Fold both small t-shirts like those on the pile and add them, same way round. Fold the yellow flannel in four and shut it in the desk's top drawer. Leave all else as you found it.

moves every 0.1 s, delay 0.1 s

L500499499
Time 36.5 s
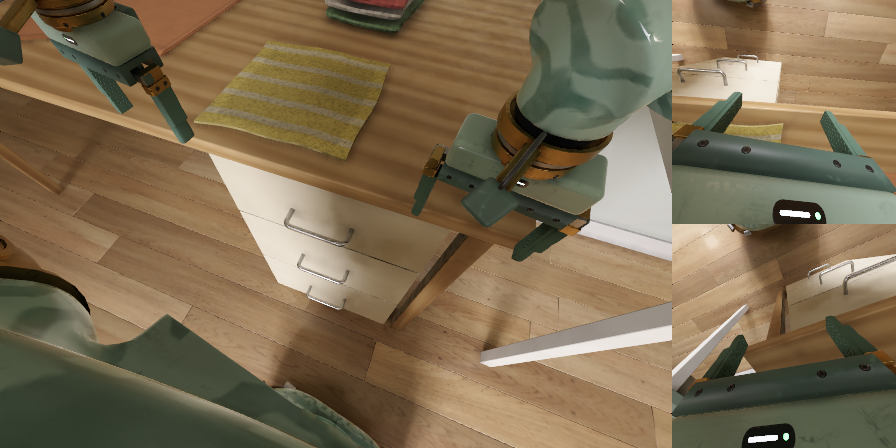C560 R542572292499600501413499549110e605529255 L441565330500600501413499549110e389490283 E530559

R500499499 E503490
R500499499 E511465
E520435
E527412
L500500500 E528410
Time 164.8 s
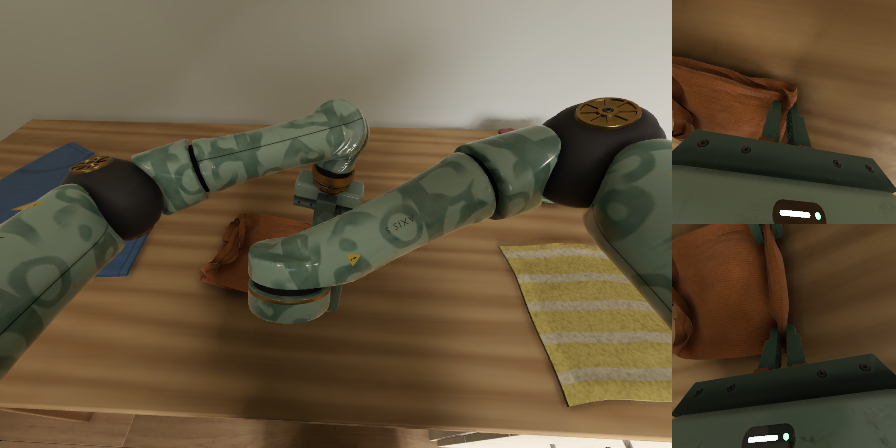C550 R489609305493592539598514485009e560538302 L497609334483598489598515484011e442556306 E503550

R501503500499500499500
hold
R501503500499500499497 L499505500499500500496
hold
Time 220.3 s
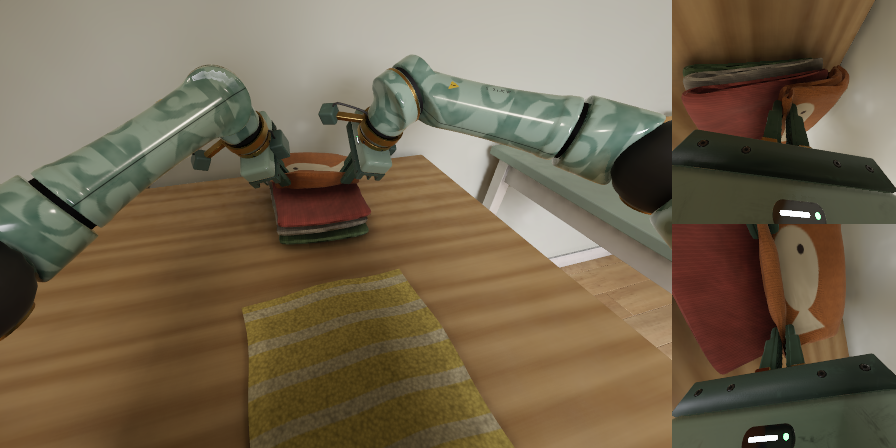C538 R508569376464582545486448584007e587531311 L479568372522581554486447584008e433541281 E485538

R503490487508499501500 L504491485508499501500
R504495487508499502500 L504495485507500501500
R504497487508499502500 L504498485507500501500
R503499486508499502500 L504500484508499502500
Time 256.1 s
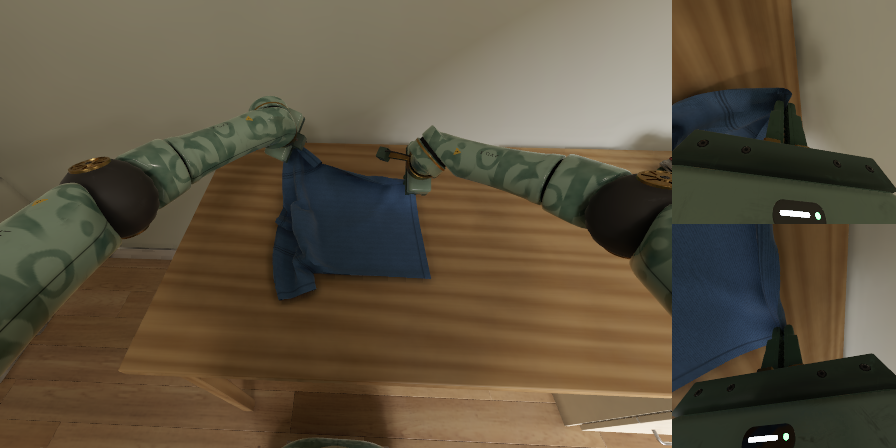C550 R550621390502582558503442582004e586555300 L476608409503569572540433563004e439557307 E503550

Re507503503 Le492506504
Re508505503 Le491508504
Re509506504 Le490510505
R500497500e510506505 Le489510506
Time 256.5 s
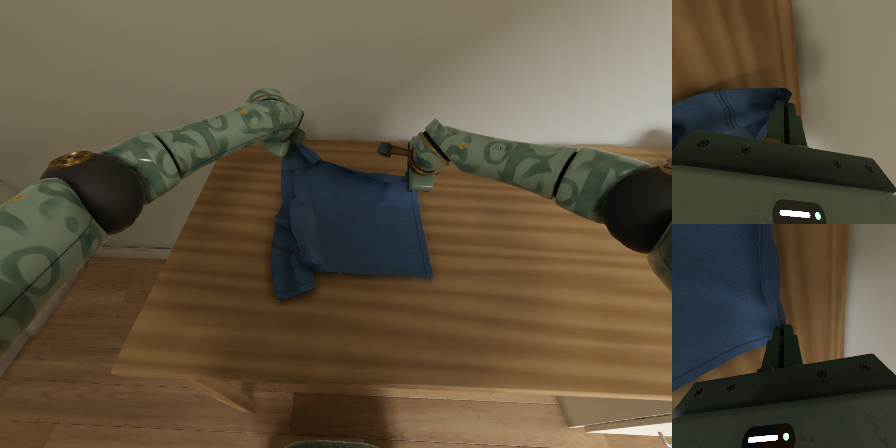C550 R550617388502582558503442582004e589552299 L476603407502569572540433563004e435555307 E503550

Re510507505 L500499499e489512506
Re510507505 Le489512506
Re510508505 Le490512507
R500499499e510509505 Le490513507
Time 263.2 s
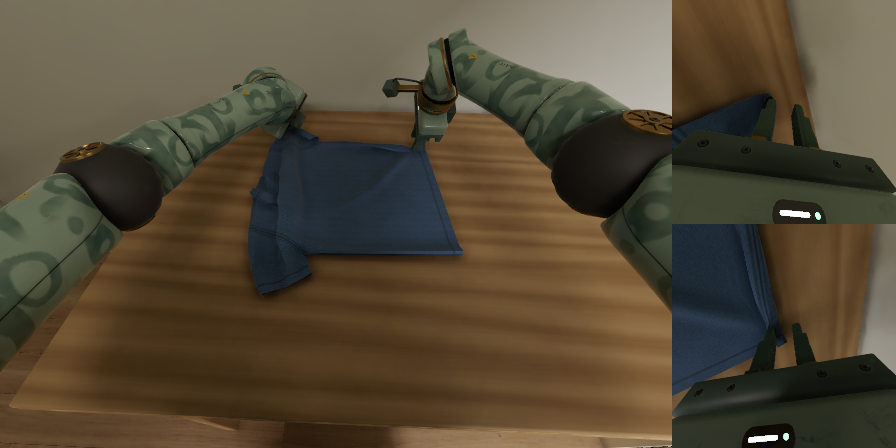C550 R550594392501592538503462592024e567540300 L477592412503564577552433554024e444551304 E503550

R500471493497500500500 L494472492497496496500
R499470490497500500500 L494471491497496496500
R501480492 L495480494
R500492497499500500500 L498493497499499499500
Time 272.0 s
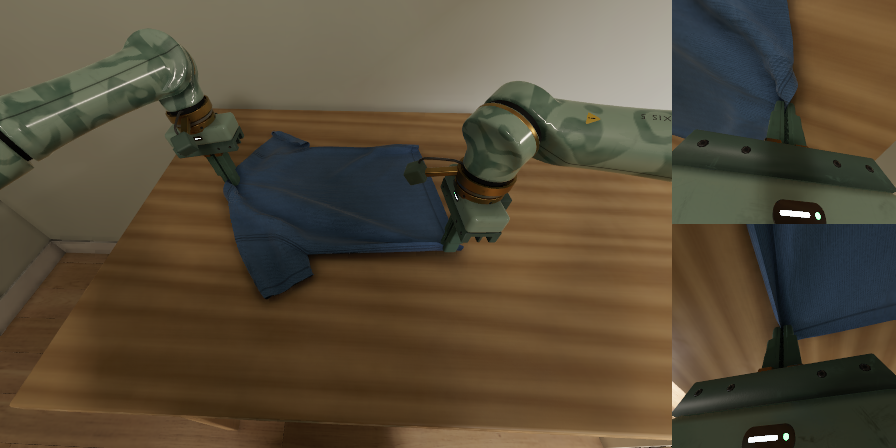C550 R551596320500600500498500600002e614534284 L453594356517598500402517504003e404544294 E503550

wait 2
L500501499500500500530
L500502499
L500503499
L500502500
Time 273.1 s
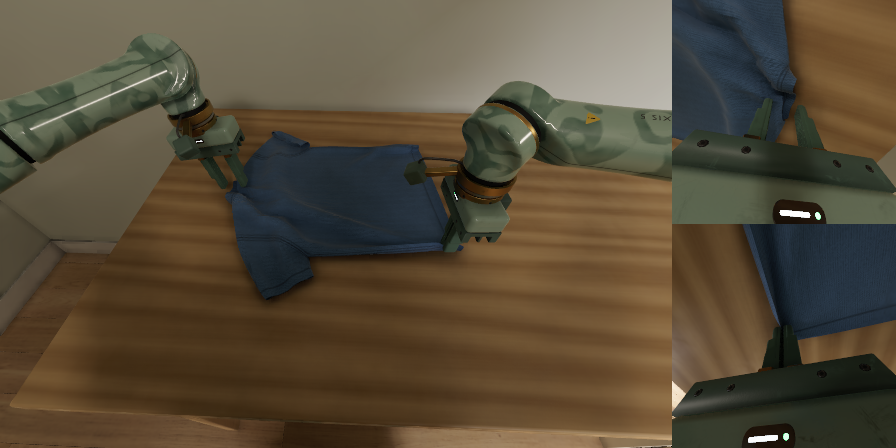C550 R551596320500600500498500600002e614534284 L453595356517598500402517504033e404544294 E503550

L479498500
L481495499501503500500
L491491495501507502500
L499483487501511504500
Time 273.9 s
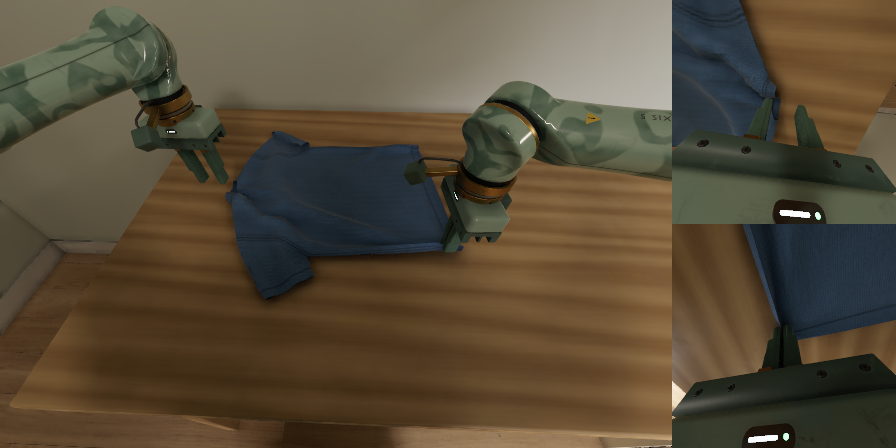C550 R551596320500600500498500600002e614534284 L448586349511599500404511524033e398540290 E503550

L515497470501516503500
L521500468500516502500
L525500466500516502500
L527500465500516502500
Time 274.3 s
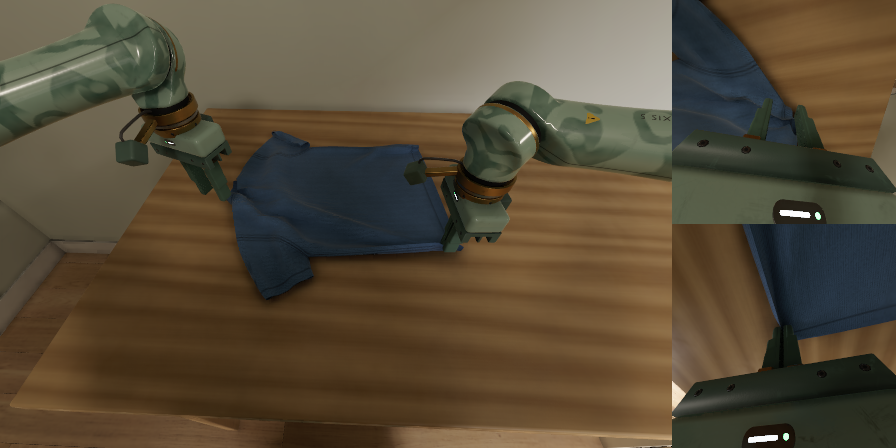C550 R551596320500600500498500600002e614534284 L454584336507600500412506546033e395538289 E503550

L528500465500516502500
L529500466500517502500
L528500467500517502500
L526500469500516502500
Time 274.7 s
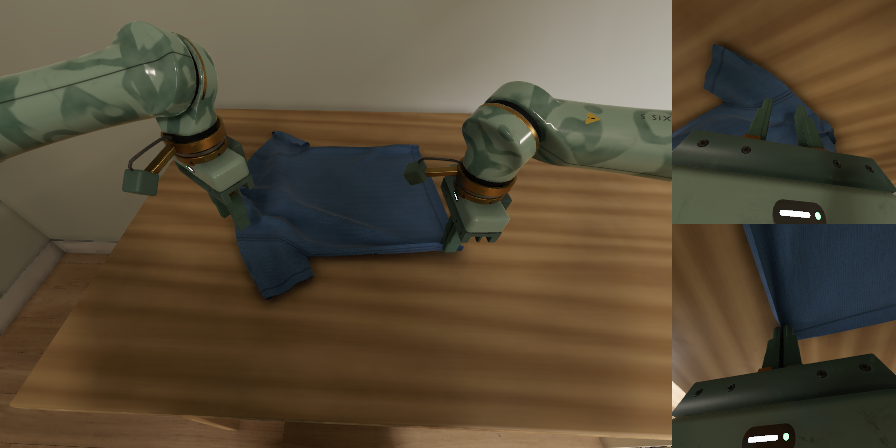C550 R551596320500600500498500600002e614534284 L466584322503600500425503566033e398537291 E503550

L523501472500515502500
L519504476500513501500
L515508478500510500500
L512513480500508500500
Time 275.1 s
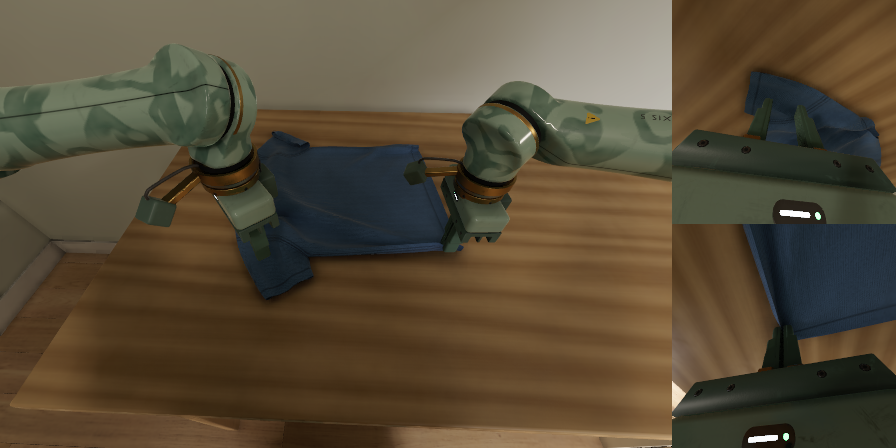C550 R551596320500600500498500600002e614534284 L476585310500600500442500581033e405537295 E503550

L510516483500507500500
L506511490499505500500
hold
hold
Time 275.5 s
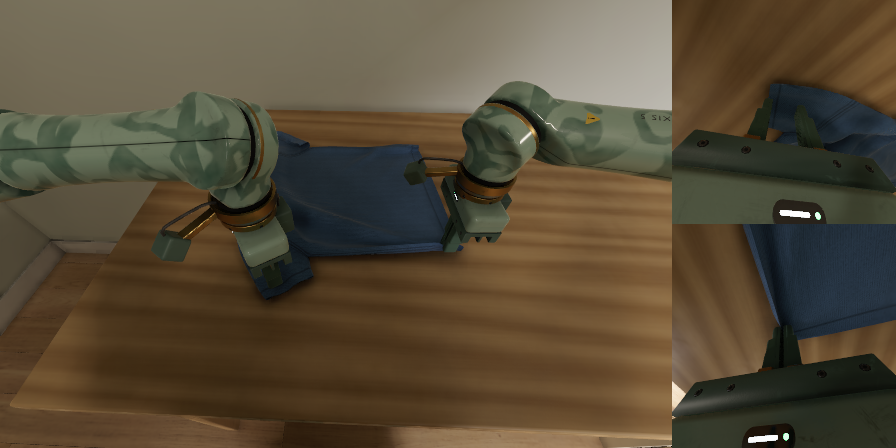C550 R551596320500600500498500600002e614534284 L481591303500600500450500587033e408540297 E503550

hold
L501505499
L501511499
L501513499
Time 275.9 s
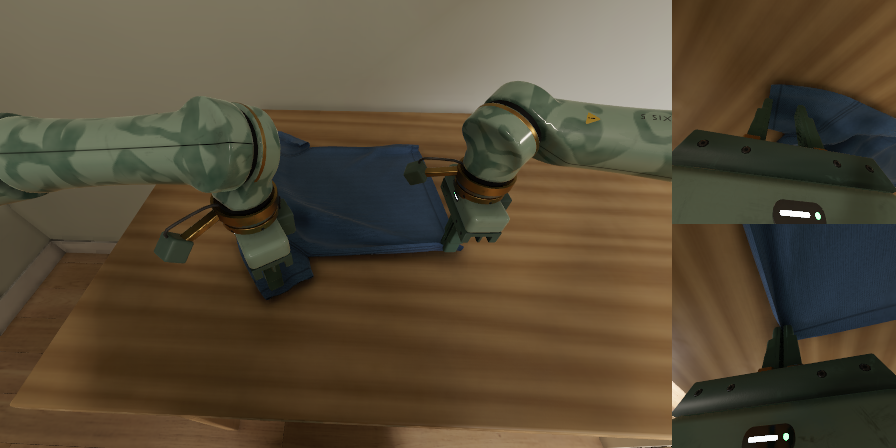C550 R551596320500600500498500600002e614534284 L481592303500600499451501587033e408541297 E503550

L500513499
L501513498
L501512498
L500507499
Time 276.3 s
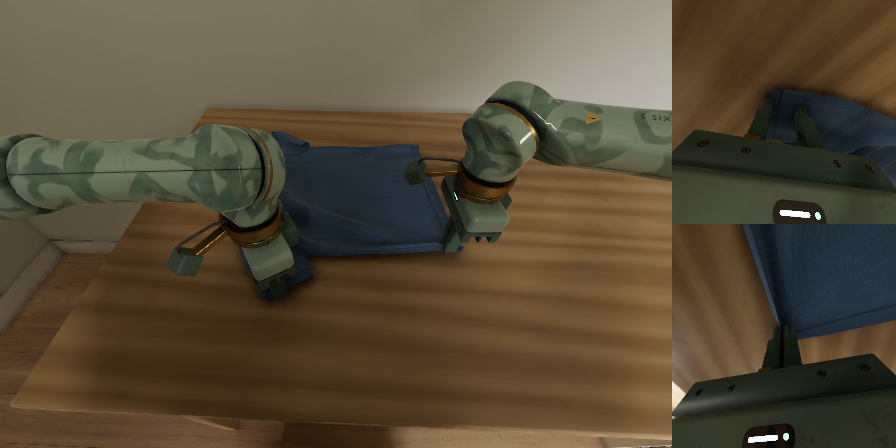C550 R551596320500600500498500600002e614534284 L481598303500600500451501587033e408545297 E503550

L500503499
Le499507499
hold
hold
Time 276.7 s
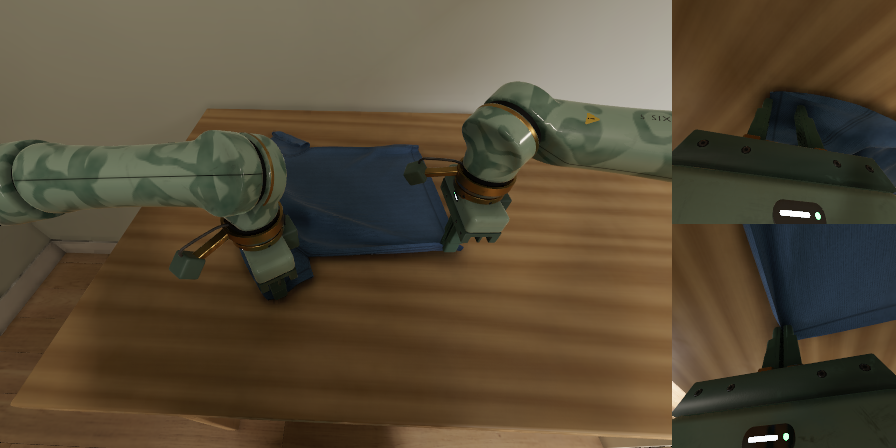C550 R551597320500600500498500600002e614534284 L481599303500600500451500587033e408547297 E503550

L500503499500500500491
hold
L500503499499500500491
L500503499499500500491
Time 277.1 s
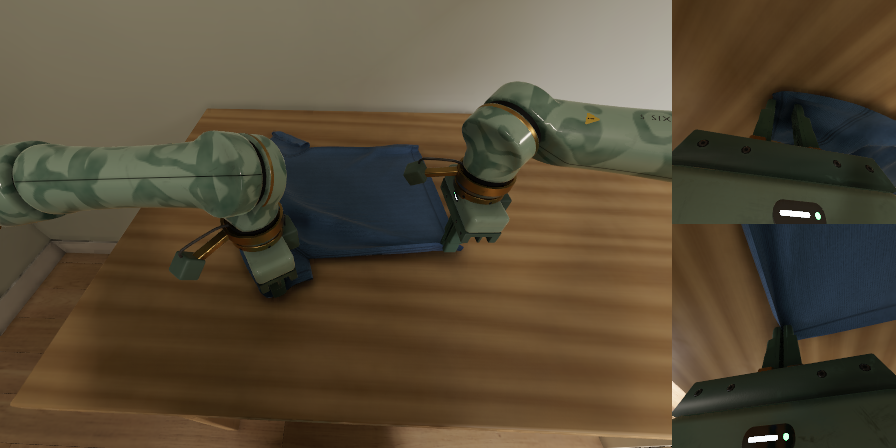C550 R551596320500600500498500600002e614534284 L481599303500600500450500587019e408547297 E503550

L499503500500500500491
L499503499500500500493
L500503499500500500495
hold
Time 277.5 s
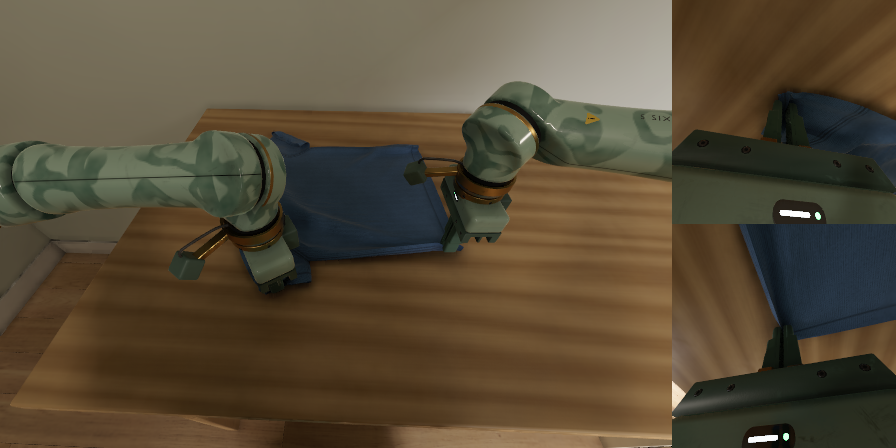C550 R551596320500600500498500600002e614534284 L481599303500600500450500587004e408547296 E503550

L499503500499500500497
hold
L500503500500500500500
hold
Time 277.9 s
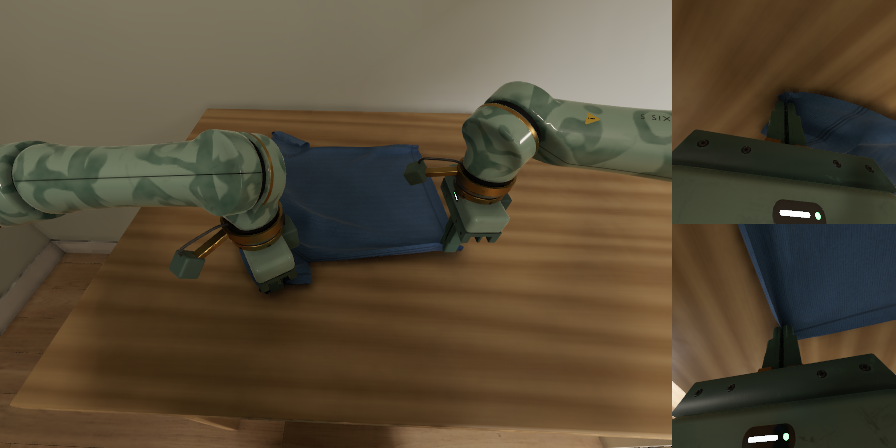C550 R551596320500600500498500600002e614534284 L481599303500600500450501587002e408547296 E503550

hold
hold
R500500497 L499496496498501500500
R499499494 L498491492497501500500
R499498490499500500500 L498491488496501500500
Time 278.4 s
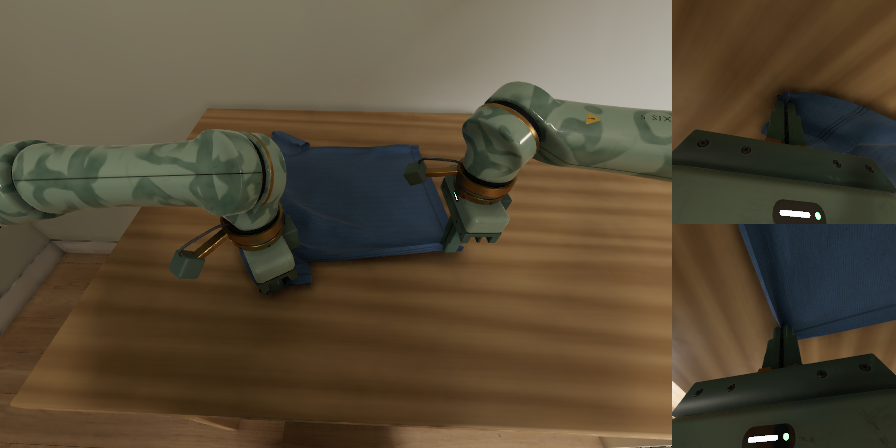C550 R551596319500600500498500600002e614534283 L481598302500600499451501587002e408547296 E503550

R500498487498501500500 L498494486495502500500
R500500485498501500500 L498497484494502500500
R499500483497501500500 L497498481493502500500
R499500479497501500500 L496498478493502500500
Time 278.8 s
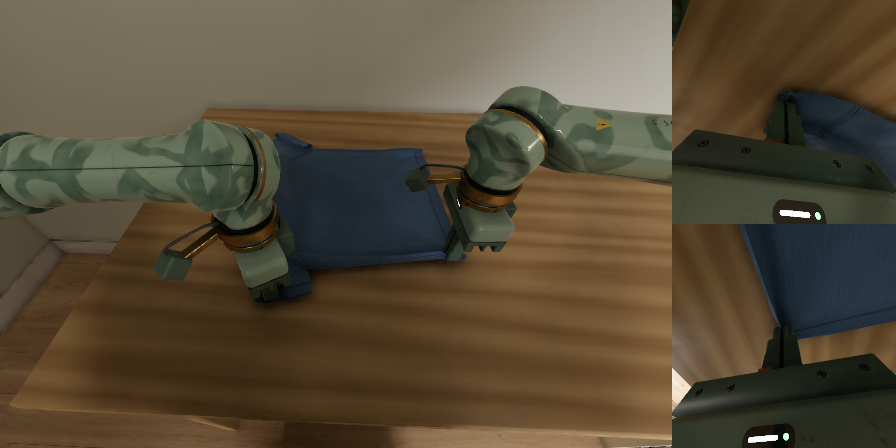C550 R551596315500600498499502600002e615534282 L480596297500600492453507588002e407545296 E503550

R499499476497501500500 L496499476493502500500
R499500473 L496499474494501500500
R499500471497500500500 L495499471494501500500
R499500468497501500500 L495499468494502500500e497504498
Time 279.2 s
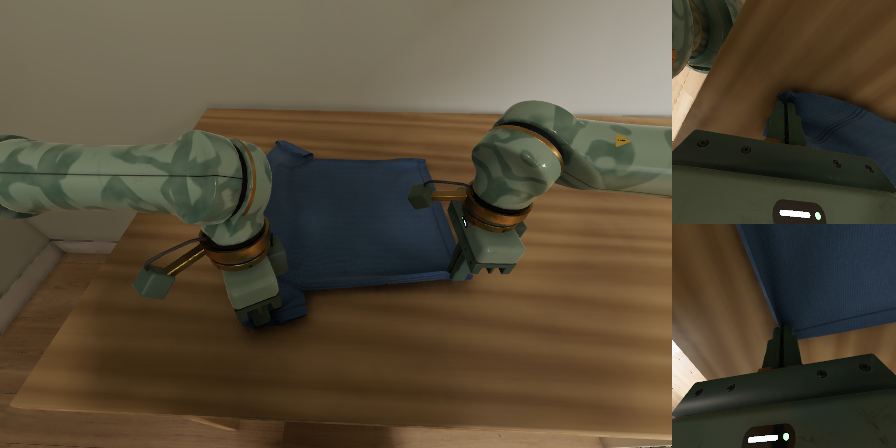C550 R550596306500600495500505600002e618534280 L479595288500599483455515588002e406544295 E503550

R499499465497501500500 L495500466493502500500e498506498
R499499462497501500500 L494500463493502501500e498505499
R498499463497501500500 L494499464494501501500
R499500476 L496499476496501500500
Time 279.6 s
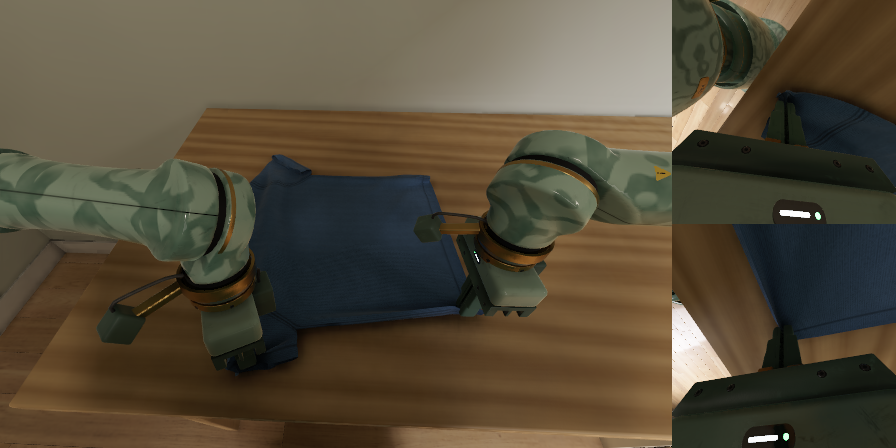C550 R550596290499600491501509600002e620535277 L477595273500597474457523587002e404546294 E503550

hold
hold
hold
hold
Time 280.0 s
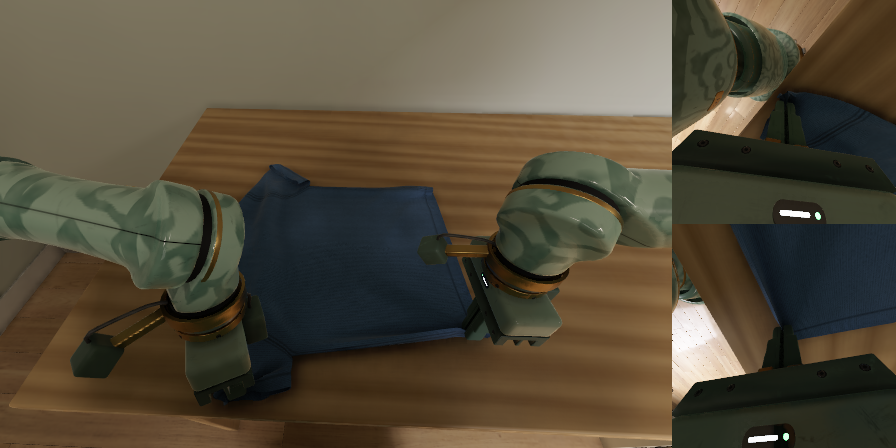C550 R550596284499599489502511599002e621536277 L476595267499596471458526587002e404546294 E503550

hold
R500494502498500500500 L500486506501504499500
R500488505496499500500 L500473513502508497500
R500486507496499500500 L501469517503510497500
R499487508496500500500 L500472519503511497500
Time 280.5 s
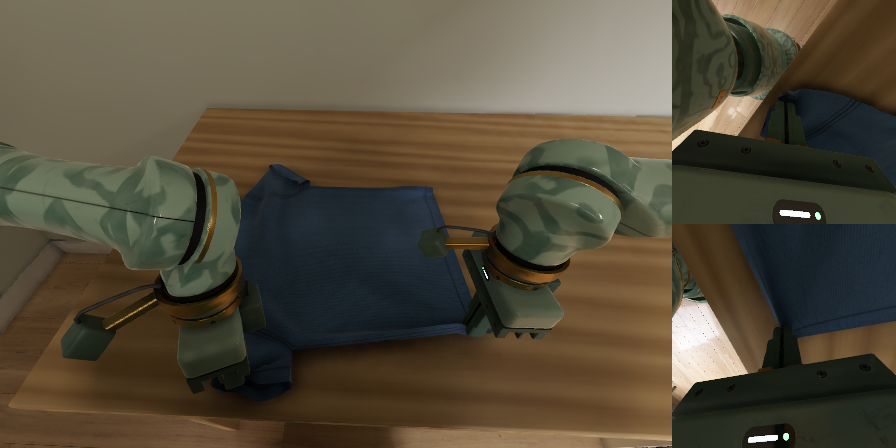C550 R549594285499599486502514599002e621535277 L476589270500596472464526590002e404541294 E503550

R500488509496500500500 L500474522503511497500
R500489510495500500500 L500475524503510497500
R500490511496499500500 L501478526503510498500
R500491512496499500500 L501481528503510498500e502492501
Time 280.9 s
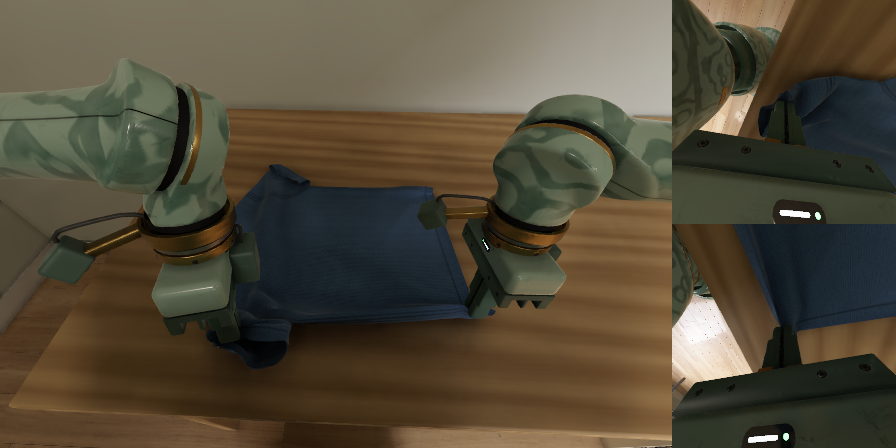C550 R549588289499598480501520598002e619532278 L476578279500597477479523595002e403533294 E503550

R500492512496500501500 L501484530503510497500e502497501
R500493513496500501500 L500486532503511497500e504498502
R500496513496500500500 L500492533501511498500e507502504
R500499513496499500500 L501499533499510498500
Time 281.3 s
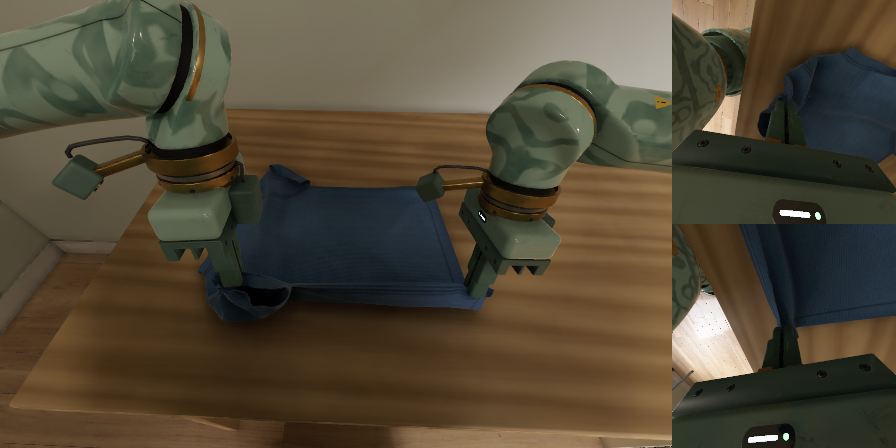C550 R549585295499597474500526597002e617530280 L476571292500598480495520598002e405531295 E503550

R500502513496499500500 L501506532498510498500
R500504513496500500500 L500510531497510498500
R501505512496500500500 L500514530496510498500
R501506512496500501500 L500517529495510497500e511511505
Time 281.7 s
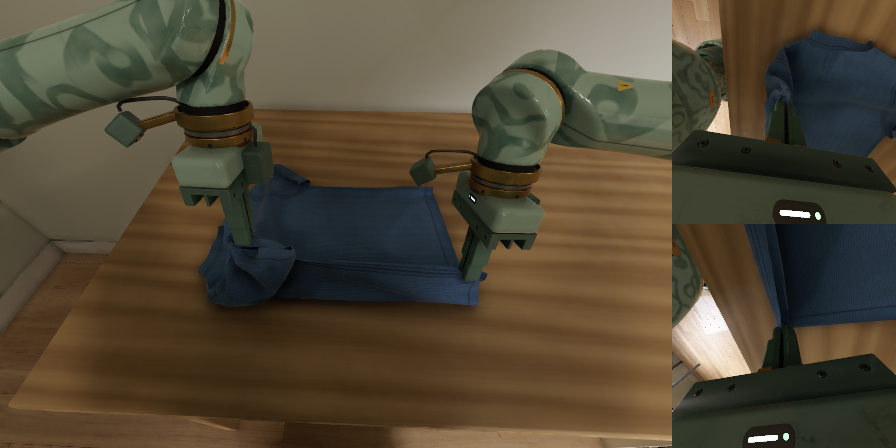C550 R549586301499595468500532595002e614530283 L476572306499597476511524597002e408534297 E503550

R500507511496499501500 L501520526496510497500e511512505
R500509509496499500500 L501522523496509497500
R500510508496500500500 L501526521496509497500e512516505
R500510508496500500500 L500527519496510497500e512515504
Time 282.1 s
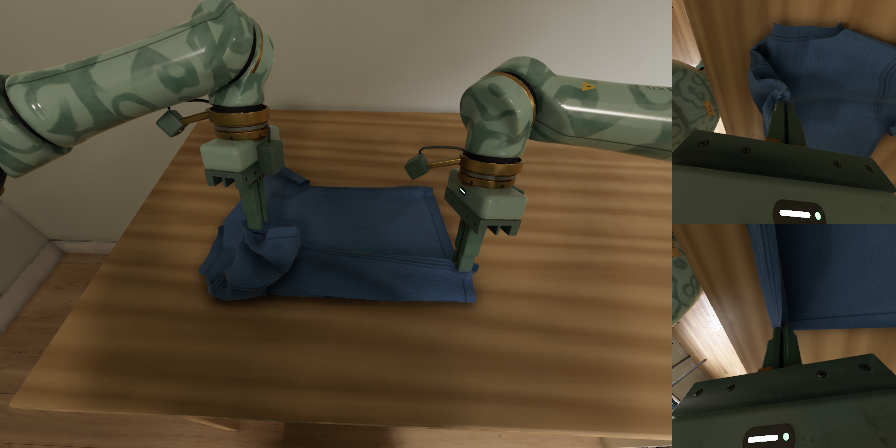C550 R550589305499592462498538592002e610531286 L476580317499595469525530592002e413540299 E503550

R500511506496500500500 L500529516496510497500
R500511505497500501500 L500529513496508497500
R500507503 L500519507498505498500
L500507502
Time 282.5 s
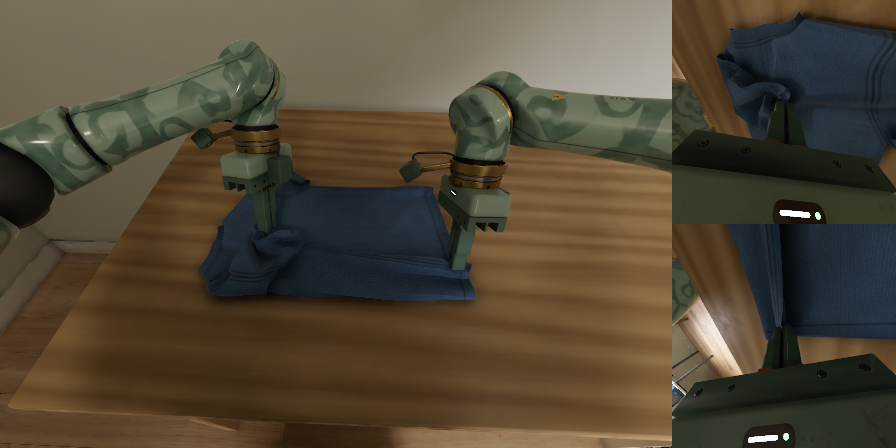C550 R550594308498590456498544590002e608534288 L476592325499592462539535585002e419547301 E503550

L500500499
hold
hold
hold
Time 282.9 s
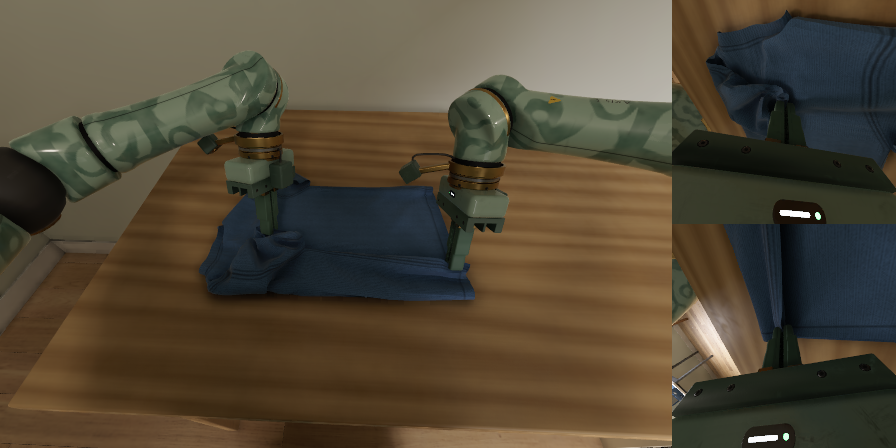C550 R550594309498590456498544590002e607534288 L476594325499592462541535584002e419549301 E503550

L500499503
L500500507
R500500499499500500500 L501500509
L501500508
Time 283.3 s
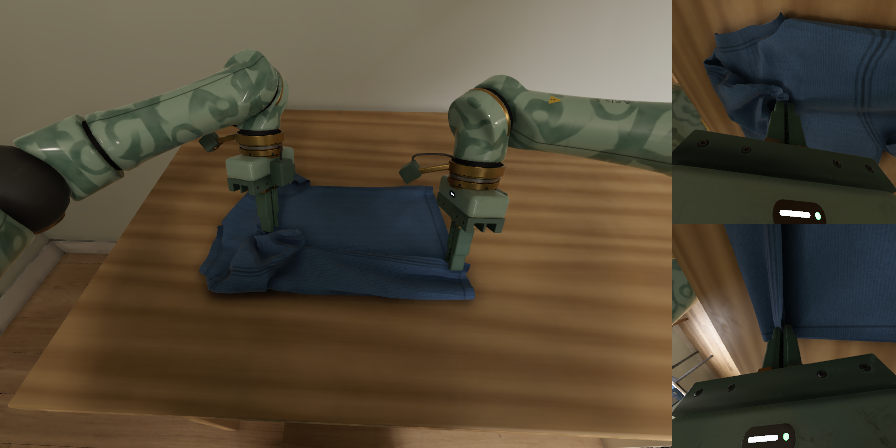C550 R550594309498590456498544590002e607534288 L476595327499592462541536584002e420549301 E503550

hold
L500499501
hold
hold
hold
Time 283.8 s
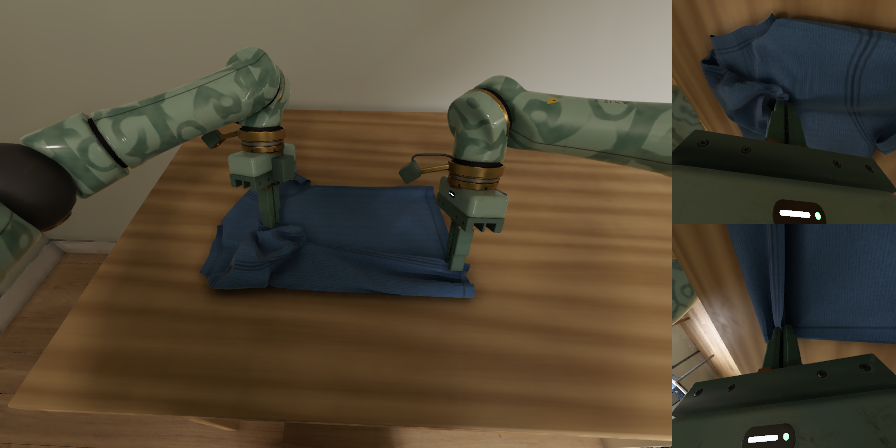C550 R550595309498590456498544590002e607534288 L476595329499592462541535584002e422549302 E503550

R500500500500500500528 L500499499500500500528
hold
R500501499
hold
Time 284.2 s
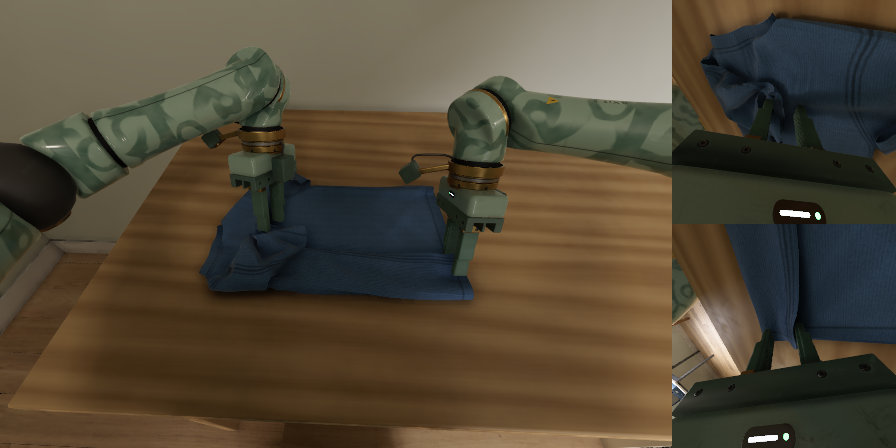C550 R550595309498590456498544590030e607534288 L476595329499592462541535584030e422549302 E503550

hold
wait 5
R500500508506500499500 L503500507506500500500
R500500516512500499500 L506501515512500499500
R500500518515500500500 L508500518515500499500
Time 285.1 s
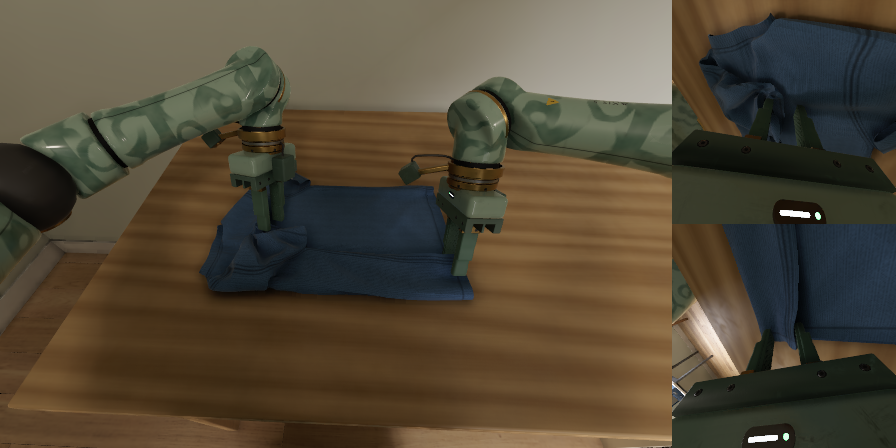C550 R550595310498591459498541591030e607534288 L477595330499594465541533585030e422549302 E503550

R500499519515500500500 L508499518515500499500
R500497520514500499500 L506496518513500500500
R499494520513500499500 L504493518511500500500
R499487521512499499500 L501486518510500500500
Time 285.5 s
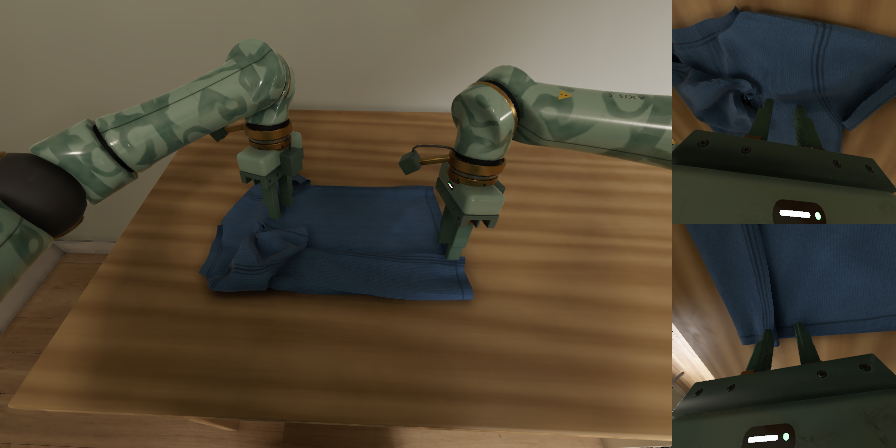C550 R550595317499597476498524597030e608533287 L479594337500598482541516590030e423551302 E503550

R499479523510500500500 L499477518508500499500
R498469526510500500500 L497468518506500499500e504485503
R498466525509500499500 L495464517506500500500
R499476515506500499500 L497476511
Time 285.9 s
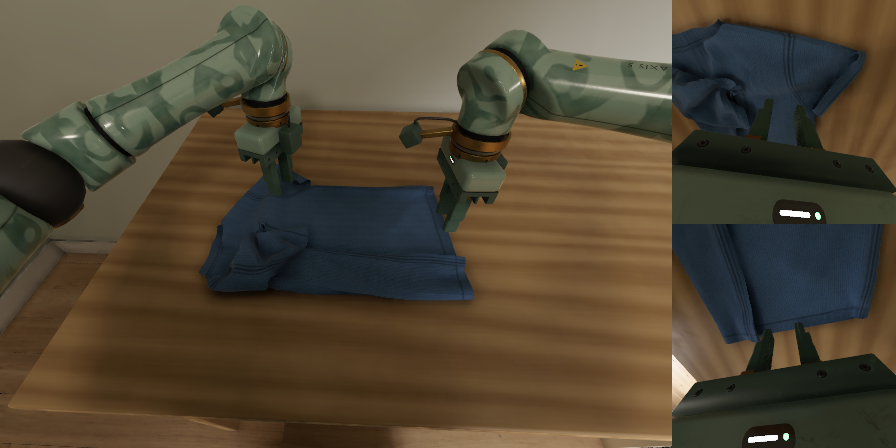C550 R549586329499600494499506600030e607528288 L479585346500600496541504591030e425547303 E503550

L499491503
R500499500 L500499500
hold
R500499502500500500503 L499500502501501500506
